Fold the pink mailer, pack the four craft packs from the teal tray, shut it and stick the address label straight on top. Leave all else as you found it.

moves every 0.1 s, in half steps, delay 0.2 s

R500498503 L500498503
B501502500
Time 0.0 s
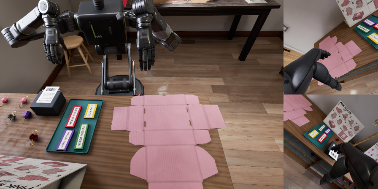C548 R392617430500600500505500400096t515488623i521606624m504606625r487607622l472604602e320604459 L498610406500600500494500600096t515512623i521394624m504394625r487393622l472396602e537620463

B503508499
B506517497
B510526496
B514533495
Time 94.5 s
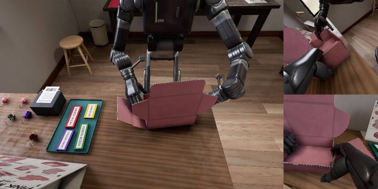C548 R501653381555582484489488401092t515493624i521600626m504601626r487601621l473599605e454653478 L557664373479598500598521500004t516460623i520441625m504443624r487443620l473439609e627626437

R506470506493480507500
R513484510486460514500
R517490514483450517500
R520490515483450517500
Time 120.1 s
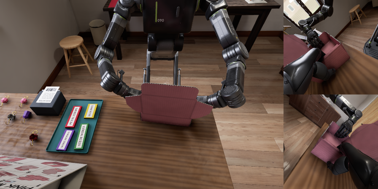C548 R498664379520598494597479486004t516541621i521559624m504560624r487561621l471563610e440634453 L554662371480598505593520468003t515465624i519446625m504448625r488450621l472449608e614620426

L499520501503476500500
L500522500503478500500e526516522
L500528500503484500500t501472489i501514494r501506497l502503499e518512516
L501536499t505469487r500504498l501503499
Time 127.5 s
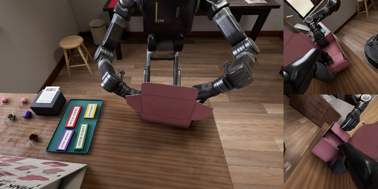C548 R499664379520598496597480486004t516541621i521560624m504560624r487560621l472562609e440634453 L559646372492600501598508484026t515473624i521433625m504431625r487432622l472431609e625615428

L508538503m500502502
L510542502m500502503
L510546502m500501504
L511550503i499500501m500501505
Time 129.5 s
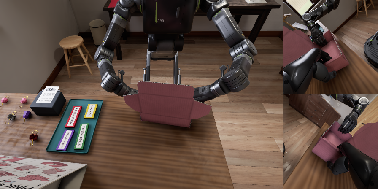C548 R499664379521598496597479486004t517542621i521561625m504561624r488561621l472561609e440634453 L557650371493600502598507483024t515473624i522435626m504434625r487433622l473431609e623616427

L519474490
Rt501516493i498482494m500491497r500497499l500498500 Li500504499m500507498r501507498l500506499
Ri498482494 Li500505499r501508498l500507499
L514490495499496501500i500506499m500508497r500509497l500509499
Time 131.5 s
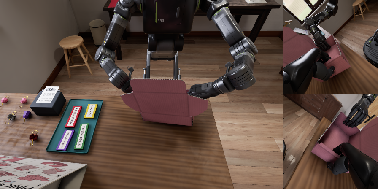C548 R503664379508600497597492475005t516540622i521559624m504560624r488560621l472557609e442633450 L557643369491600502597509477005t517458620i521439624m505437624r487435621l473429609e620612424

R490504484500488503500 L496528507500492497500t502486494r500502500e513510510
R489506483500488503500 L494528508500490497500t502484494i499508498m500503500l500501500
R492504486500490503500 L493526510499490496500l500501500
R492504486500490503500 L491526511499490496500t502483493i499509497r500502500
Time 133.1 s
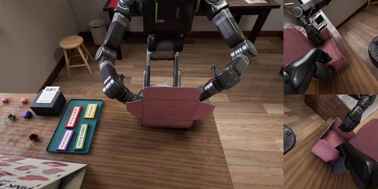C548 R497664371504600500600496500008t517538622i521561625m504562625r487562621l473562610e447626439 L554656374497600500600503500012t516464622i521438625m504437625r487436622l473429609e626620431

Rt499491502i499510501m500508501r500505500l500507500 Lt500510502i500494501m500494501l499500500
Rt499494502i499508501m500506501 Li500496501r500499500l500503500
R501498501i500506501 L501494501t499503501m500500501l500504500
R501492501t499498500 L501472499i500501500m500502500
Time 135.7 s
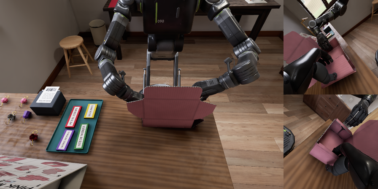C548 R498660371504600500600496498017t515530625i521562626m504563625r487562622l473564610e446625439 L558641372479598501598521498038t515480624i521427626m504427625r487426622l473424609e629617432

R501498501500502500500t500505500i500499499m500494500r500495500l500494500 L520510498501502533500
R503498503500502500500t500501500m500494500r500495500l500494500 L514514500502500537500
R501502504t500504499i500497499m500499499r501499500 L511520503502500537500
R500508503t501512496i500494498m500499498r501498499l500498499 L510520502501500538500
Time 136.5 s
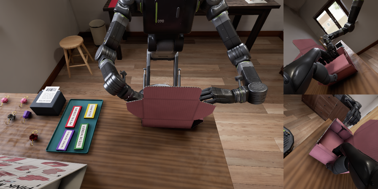C548 R498660371504600499600496496005t515536624i521555625m504556625r488555622l472555609e446625439 L564646370433574503574567497046t514483624i521423626m504423625r487422622l473420609e627629439

L460502502500500489500
L459496501498500477500i500502500m500502500r500502500
L462498501498500472500t500495500i500503500r500507500l499506500
L466502499498500469500t500491499i500505499m500502499
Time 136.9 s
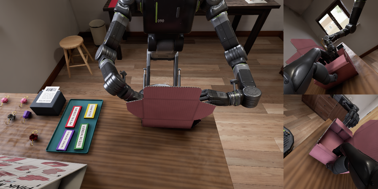C548 R499660371504600499600496496004t515536624i520555625m504555625r487555622l472554610e446625439 L558648371433574503574568497045t515483624i521424626m504423625r487423622l473421609e624631439

L476506501499500467500t500499500i500500499m500501500r500499500l500501500
L484508501498500466500i500498500l500497500
L490510501498500463500t499504500
L487508501498500463500t499502500
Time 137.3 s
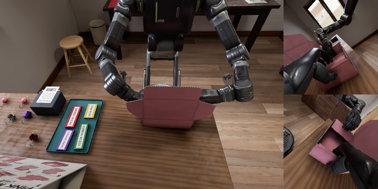C548 R499660371504600499600496496004t515536624i520555625m504555625r487555622l472554610e446625439 L553649370451587502587549496038t516479624i521427625m504425625r487427622l472425609e624627436

L487510501498500463500
L487512501498500463500m500499500
L490512501498500463500t500499500
L491512503499500465500i500501500m500501500r500502500l500502500e488472476
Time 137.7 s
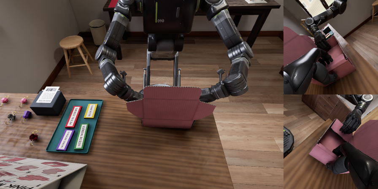C548 R499660371504600499600496496004t515536624i520555625m504555625r487555622l472554610e446625439 L551652370476597501597524496043t515483624i521425626m504425625r487424622l472423609e624622432

L493514501498500466500m499501500r500501500l500500499
L494514500496500467500t501498500l500499500
L496508501499500479500l500499500
hold
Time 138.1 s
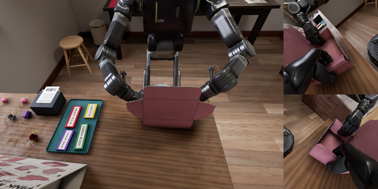C548 R499660371504600499600496496004t515536624i520555625m504555625r487555622l472554610e447625439 L551655370499600500600501496042t515482624i521425625m504425625r487425622l472424609e621617427

hold
Lm501500500
hold
Rm501498499l501498499 L500500500t500497500i500502500m500501500r500504500l500505500
L501506499499500499500t501490499i500505499m500503499r500506500l500507500
L501510496t501482496i499510498m500505498
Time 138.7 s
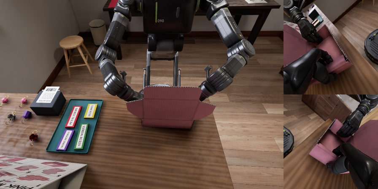C548 R499660371504600499600496496004t515536624i520555625m504555625r487555622l472554610e447625439 L551656370508600500600492496042t515482624i521425625m504425625r487425622l472423609e619615425

L501510496499502499500t502473492i499514497m500507498
L501510496t501475492i499512497m500506499
L496512496501502499500t501476492i500511497m500506499r500502500l500502500
R501510501 L494512497t501478493i500508498m500506499r500504500l500504500
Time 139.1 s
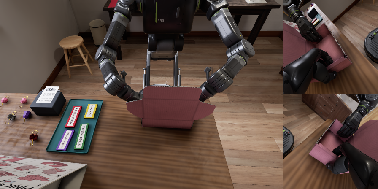C548 R499660371504600499600496496004t515536624i520555625m505555625r487555622l473554610e447625439 L552658370509600499599491496029t516475623i521432624m504429624r487431622l472429609e618616425

L494506500i500506499r500505500l500505500
L496504501t501479493m500504500r500505500l500505500
L496504501t500479493i500505499m500503500r500504500l500504500
L499504501500500508500i500505499m500504500r500504500l500503500
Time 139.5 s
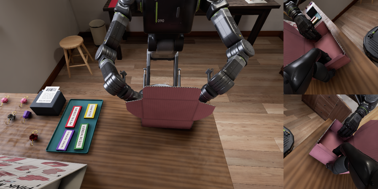C548 R498660371503600499600497496004t515535624i520554625m505555625r487555622l473554609e447625439 L553660369511599500599489495010t516465621i520443622m504438622r487435622l472433609e618616425

L500504500501500518500t500480493i500507499m500504500r500503500l500503500
L503506500501500527500i500509498r500503500l500503500
L506508500502500528500t500480492i500510496m500504499r500503500l500503500
L506510500502500528500t500481492i499511496
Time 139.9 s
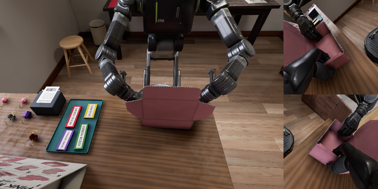C548 R498660371503600499600496496004t515535624i520554625m505555625r487555622l473554609e447625439 L554659369505600500600495495005t516462622i521443623m504441623r487440622l472438609e620617426

L507512499502502528500m501505498r501506498
L507512499501500524500l501502499
Lt499483493m500506497l501503499
L503514500t499484494i500513495m500506497r501507497
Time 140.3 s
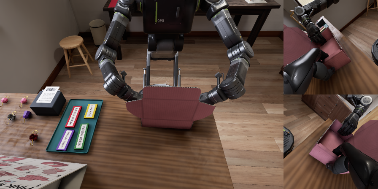C548 R498660371504600499600496496004t515536624i520555625m505555625r487555622l473554609e447625439 L555660369484599501599516494004t516460621i521442624m504441624r487441622l472439610e622621430

L501522499
Ri500490496m499499500 L503530500
L503538500t502481492i499511496m500504499r501505498l500502500
L503542500
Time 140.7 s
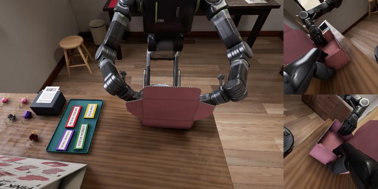C548 R498660371504600499600496496004t515536624i520555625m505555625r487555622l473554609e447625439 L555660368479598501597521494004t516460621i522442624m504441624r487441622l472438609e622622431

L503540500
L504538501
L503542503
L503542503
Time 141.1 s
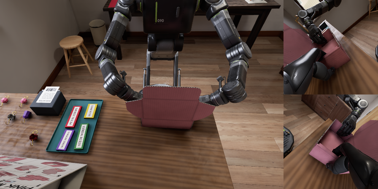C548 R498660371504600499600496496005t515535624i521554625m504556625r487555622l473554609e447625439 L555662368478598500597522494004t516460621i522442624m504441624r488441622l472438610e622623432

hold
Rt503520493
hold
hold
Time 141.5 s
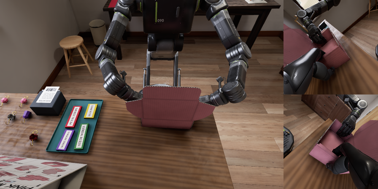C548 R498660371504600499600496496005t515535624i521554625m503556625r487555622l472554609e447625439 L555663368478598498597521493004t516460621i522442624m504441624r488441622l472438610e622623432

hold
L500524503507498496500
L497514503507500496500t501486495i499508497m500503499r500503499
L497512503506500497500t500495498i500503499m500501499r500501500l500501500
Lt500501500i500499500m500499500r500499500l500499500
Li500499500r500498500l500497500
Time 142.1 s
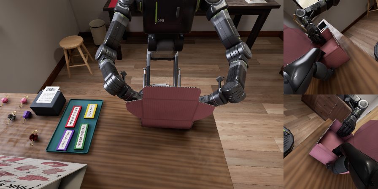C548 R498660371504600499600496496005t515535624i521554625m503555625r487555622l473554609e447625439 L555663368480598500598520492004t516460621i522442625m504441624r488441622l472438610e621623431

Lt500501500i500498500m500498500r500498500l500497500
Lt500501500i500498500m500497500r500497500l500497500
Lt500506500i500494500m500494500r500493500l500496500
Lt500510502i500493501m500494501r500492500l500495500
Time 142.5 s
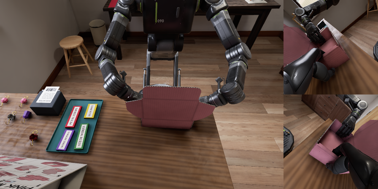C548 R498660371504600499600496496005t516535624i521554625m503556625r487555622l473554609e447625439 L555664368481598501598519493009t516463622i522439625m504439624r488439622l472435610e621623431

Lt500511502m500495501l500495499
Lt499510503l500494499
L501496501500500497500t499511503i499499500l500498500
L500472500499500490500t499511503i499499500
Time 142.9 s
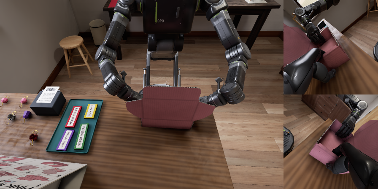C548 R498660371504600499600496496005t516535624i521554625m503556625r487555622l473554609e447625439 L554664368481598501598519493022t516469622i522433626m504432625r488431622l472429609e621623431

L497444500499500484500t499510502
L496422499499500487500t500501500l500501500e510458476
L499422501499500490500t500496499
L501422501499500493500
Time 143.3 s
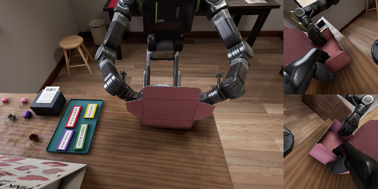C548 R498660371504600499600496496005t516535625i521554625m503555625r487555622l473554609e447625439 L554656368488599501599512493034t514480625i521432626m504432625r488430622l472428609e621620429

L501430501500500494500
L501456501
L499482501
hold
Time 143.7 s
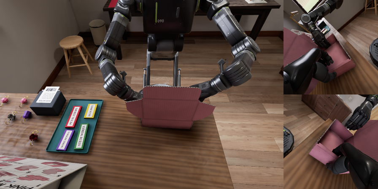C548 R498660371504600499600496496005t516535625i521554625m503555625r487555622l473554609e447625439 L554642368493600500600507493030t515476624i521432626m504432625r488430622l472428609e623612425

hold
hold
L520504500
L537512498
L528518498
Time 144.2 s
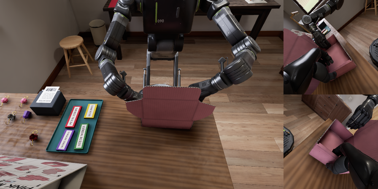C548 R498660371504600499600496496005t516535625i521554625m503555625r487555622l473554609e446625439 L554641368493600500600507493030t515476624i521432626m504432625r488430622l472428609e623612425

L511520500
L501518501
L500516500
L500514500
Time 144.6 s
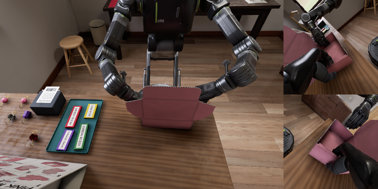C548 R498660371504600499600496496005t516535625i521554625m503555625r487555622l473554609e446625439 L559644368493600500600507493030t515476624i521432626m504432625r488430622l472428609e625613427

Ri499489495 L501518501m500499501
L501524501m500498501
L501528501i500498500
Lm500497502
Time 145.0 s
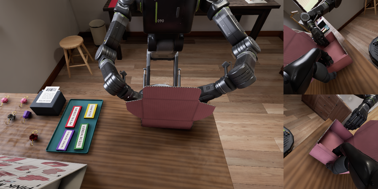C548 R498660371504600499600496496005t516536624i521555625m503556625r487555622l473554609e447625439 L559646368492600500599508493029t515476624i521432625m504433624r488430622l472428609e625614427

Lm500496502
Li501497501m500495503
Li501496502
Lm500494504
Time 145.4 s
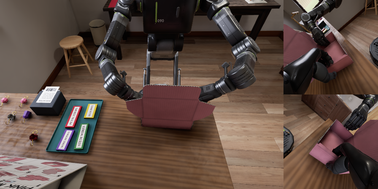C548 R498660371504600499600496496005t516536624i522555625m503556625r487555622l473554609e447625439 L559646368491600500599509493028t515476624i521433624m504434623r488430622l472428609e625614427

hold
Li500495502m499494504
Lm499493504
hold
L501524501m499492504
L501518501i500494501
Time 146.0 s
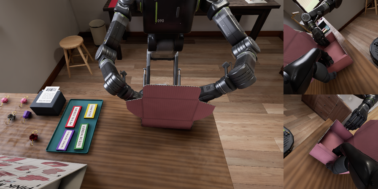C548 R498660371504600499600496496005t516536624i522555625m503556625r487555622l473554609e447625439 L559646368490600499599510493028t515476624i521433626m504433625r488430622l472428609e625614427

R499510501 L498514507
R491510503500496500500t501520492 L493514515501496496500m499492503
R487510504500494500500 L487516521501494496500i500499500
R483510505501492501500 L485514525503494497500i500503499m501490504
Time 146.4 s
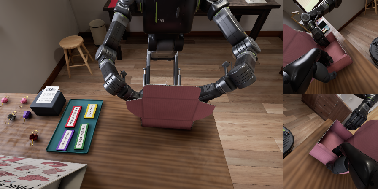C548 R498660371504600499600496496004t516536624i522555625m503556625r487555622l473554609e447625439 L559645368491600499599509494031t515476624i521428627m503433625r488430622l472428609e625614427

R484510507t500518493i498486494m501497499r500497499 L488506522504494496500i500504499m501489504
L494490514
R494510503t500509497i500493497m500499499r500499499l500499500 L496476507m500490504
Rt501500500i501500500m499500500r501500500l501500500 L497464503m500499500
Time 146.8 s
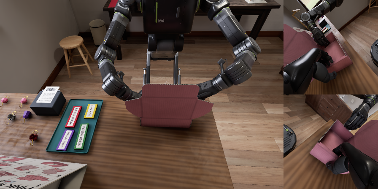C548 R497661372504600499600496501004t515537624i521556625m504556626r487555622l473554609e446625439 L557645371492600500600508499030t515476624i521430626m504431626r488430622l472428609e627615429

Rt501499500i501501500m499501500r500501500l500501500 L499468501m500506498
Rt500499500i500502500m500502500r500502500l500502500 L500484503m500507497
Ri500501500m500501500r500501500l500501500 L520488512504492501500m500505498
Rt500499500i500501500m500502500r500502500l500502500 L555484528514476506500
